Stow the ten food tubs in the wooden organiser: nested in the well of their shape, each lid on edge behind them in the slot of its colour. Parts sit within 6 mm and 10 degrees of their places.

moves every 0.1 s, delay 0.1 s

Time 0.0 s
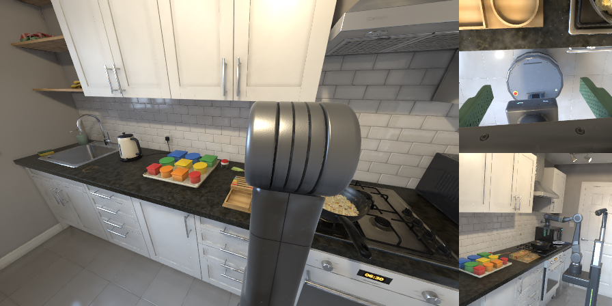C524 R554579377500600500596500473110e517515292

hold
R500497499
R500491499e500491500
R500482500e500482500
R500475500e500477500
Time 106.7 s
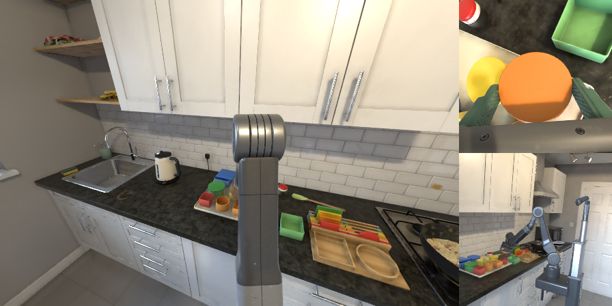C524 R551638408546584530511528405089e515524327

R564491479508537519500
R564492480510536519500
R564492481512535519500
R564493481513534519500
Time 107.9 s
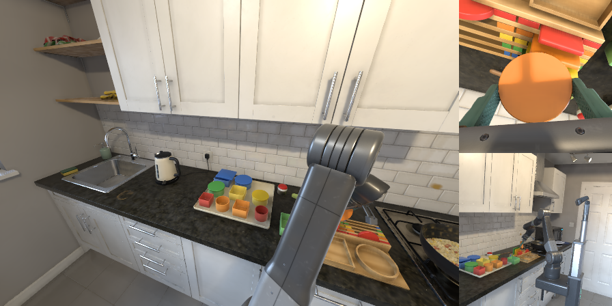C524 R633631386514586549401514503089e556529318

R557515485518518505500
R546521487514513503500
R530524491508507501500
R515523495
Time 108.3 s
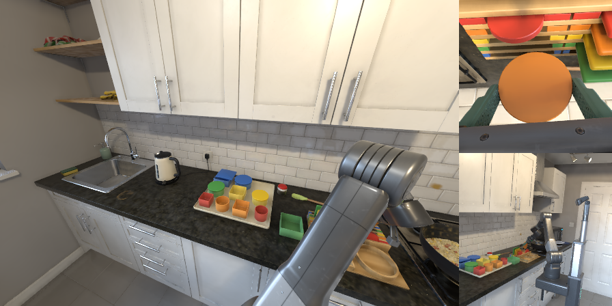C524 R657638380522572565405501531089e573538316

R504514498
hold
hold
hold
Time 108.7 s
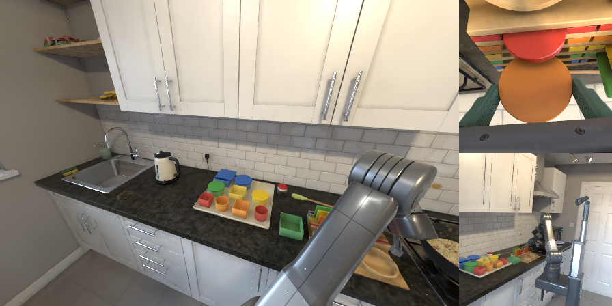C524 R661644379523571567406500533089e579542316

hold
R498499500
R497499500
hold
hold
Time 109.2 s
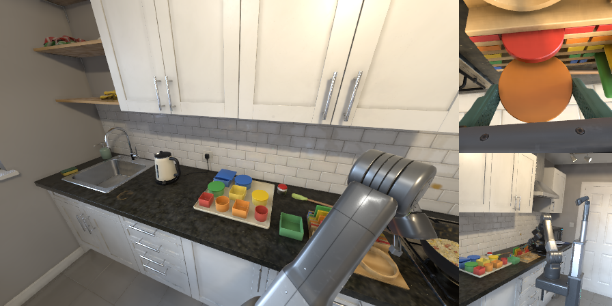C524 R661644379523571567405500533089e579542316

R498499499
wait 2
R499502499501501500500
R499504499
R499505499
R498505500
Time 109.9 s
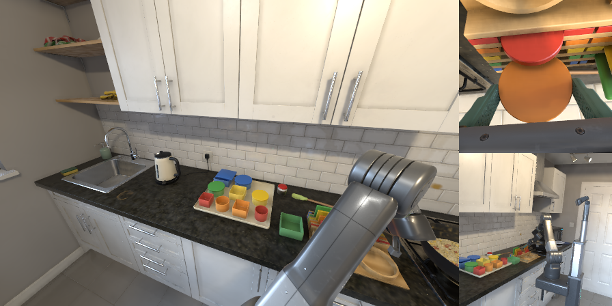C524 R661645379524570567406500534089e579542316

R498505500
R499505499
R499505499
R499505499
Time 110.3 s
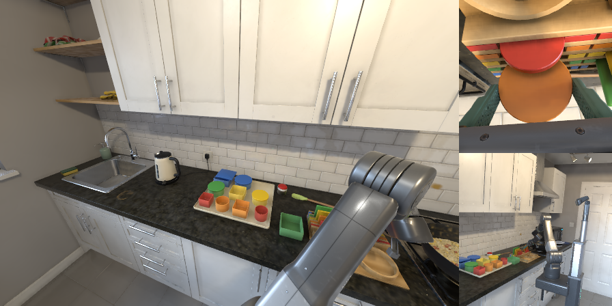C524 R661648379524570567406500534089e580543317

R499505499
R499505499
R499504500
R498504500
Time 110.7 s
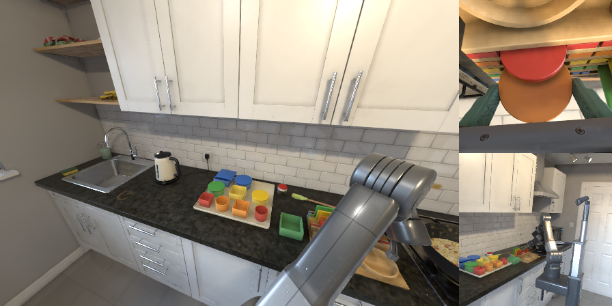C524 R661650379524570567406500533089e581545317

R498504499
R499505499
R499505499
R499505499
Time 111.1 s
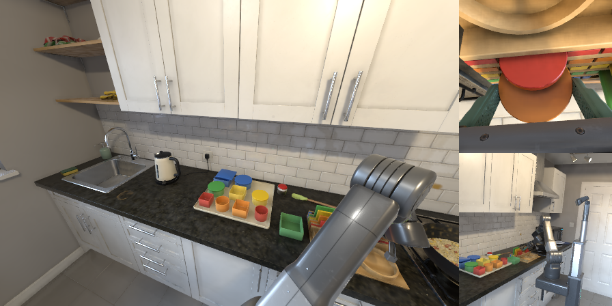C524 R661653379524570567406500533089e582546318

R499505499
R499505499
R499504500
R498504500
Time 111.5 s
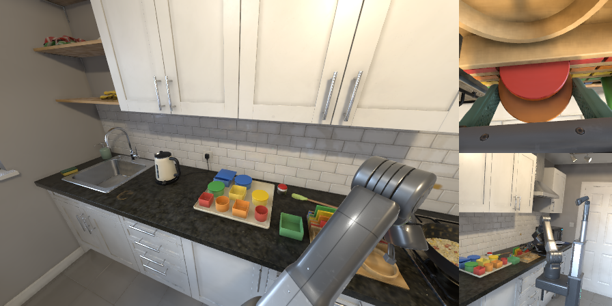C524 R661655379524570567406500533089e583547318

R498504499
R499503499
hold
hold
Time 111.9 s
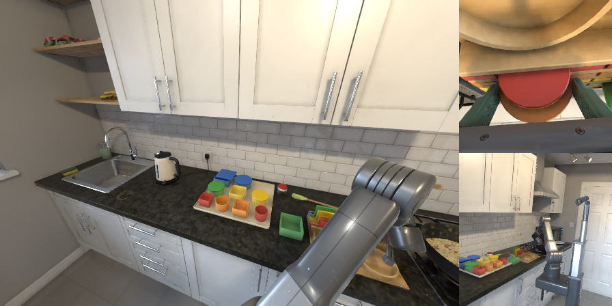C524 R661657379524570567406500533089e584548318

hold
R498499499500500500521
hold
hold
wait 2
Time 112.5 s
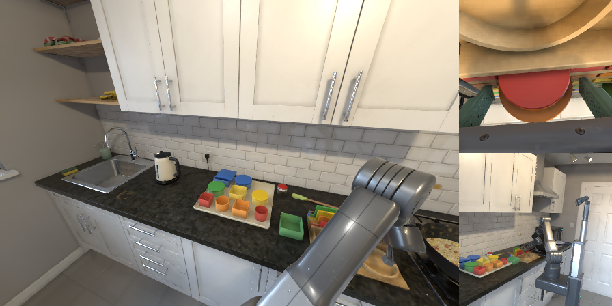C524 R661658379523570567406500533110e584548318

hold
hold
hold
R499497499
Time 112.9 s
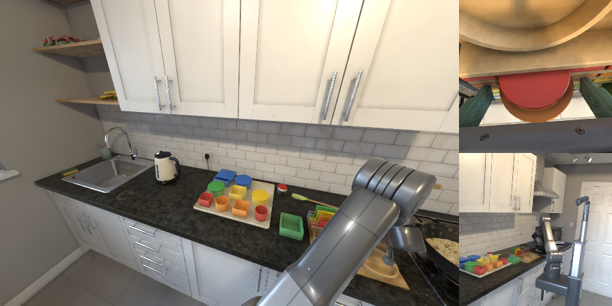C524 R661658379524570567406500533110e584548318

R498490496
R496481492
R494471488
R491465487499499500500
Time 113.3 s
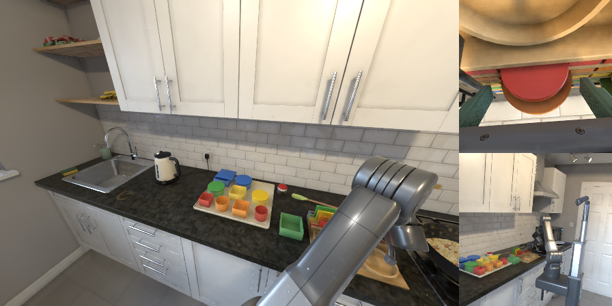C524 R660654377524570567406500533110e582546317

R478469497495496498500
R463477511490493496500
R450486522485491495500
R445491528482489494500
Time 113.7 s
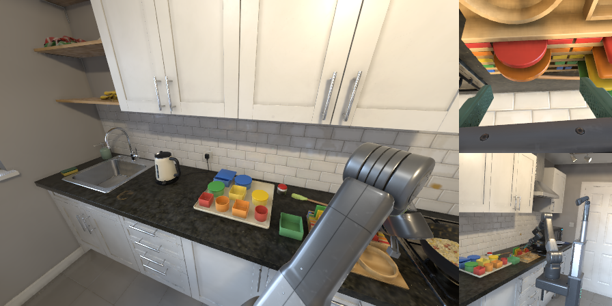C524 R651642377522574563404504528110e571536315

R444494530481488494500
R445495530481488494500
R445496530481488494500
R445497530481487494500
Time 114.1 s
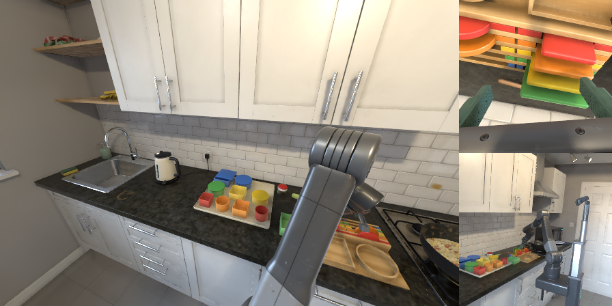C524 R629639389520587545402518509110e555530323

R446496531480487493500
R446497530479487493500
R446497530480487493500
R447496530480487493500
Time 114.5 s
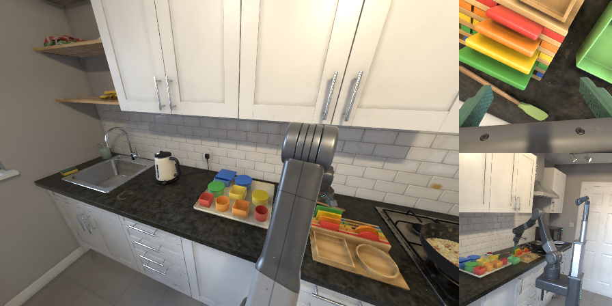C524 R606638402523595521405526484110e542530332

R447496530480487493500
R448497531479487494500
R448497531479487494500
R448497531480487494500
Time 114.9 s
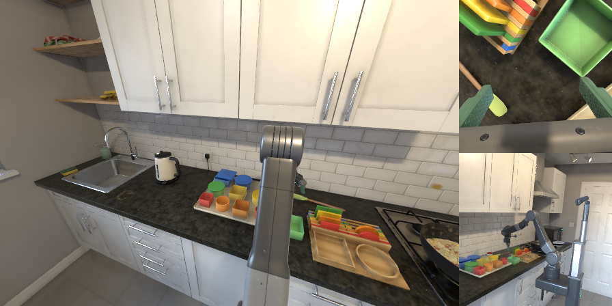C524 R584636415531595497414527458110e531535344

R448497531481487493500
R449498531481487493500
R450499532480488494500
R451499531481488494500
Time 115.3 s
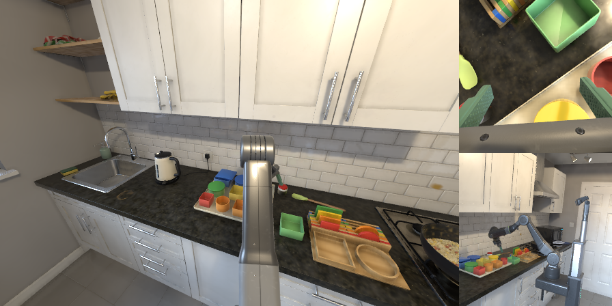C524 R562635429543587477426519435110e519547360

R456501528483489495500
R464503523486491496500
R477508515488493496500
R488511508490494497500
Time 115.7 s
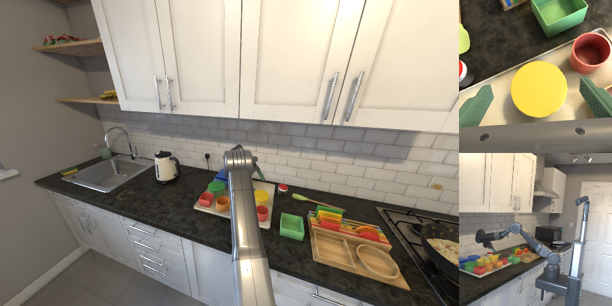C524 R543635441554576464439506421110e506566374

R496507503494496498500
R500502500
hold
hold
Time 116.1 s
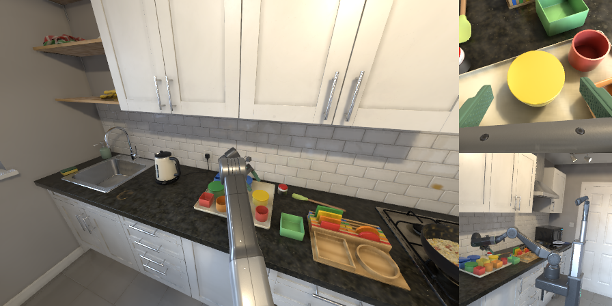C524 R539639444559570460444500417110e503574378

hold
hold
R502499498
R503499498
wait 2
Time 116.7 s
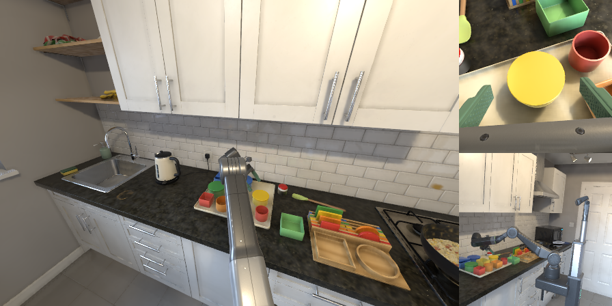C524 R540639443559570460444500417110e503574378

hold
R506507495
R511515491
R514520490
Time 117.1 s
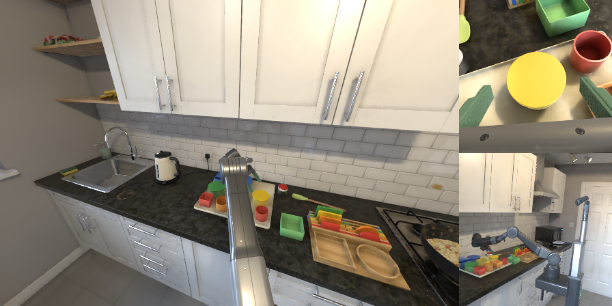C524 R541641442559570460444500417110e504573378

R513520490
R511519492
R509516493
R506514495
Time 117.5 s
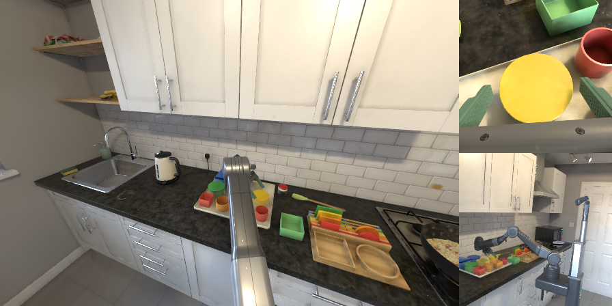C524 R546649439559570460444500417110e506572378

R505512496
hold
hold
R500499499
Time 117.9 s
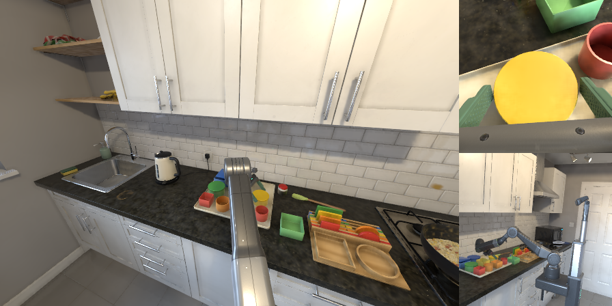C524 R548654438559570460444500417110e507573378

hold
hold
hold
R501499498500500500484
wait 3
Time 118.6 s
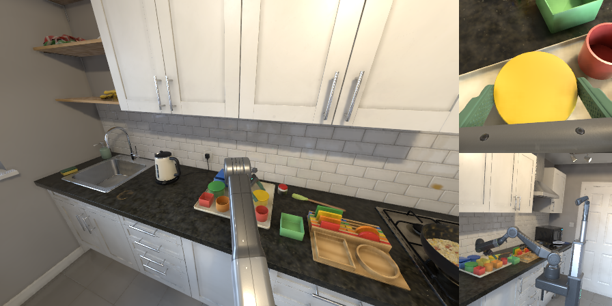C524 R548654438559570460444500417101e507573378

hold
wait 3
R501491499
R501481498
R504471497503501501500
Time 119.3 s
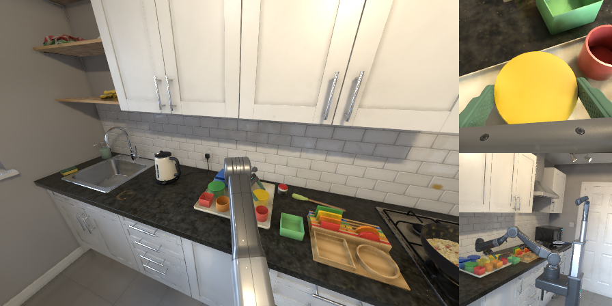C524 R548651438559570460444500417100e507573378

R510465494505503502500
R524463487510507503500
R538465481515510505500
R548471476518512506500
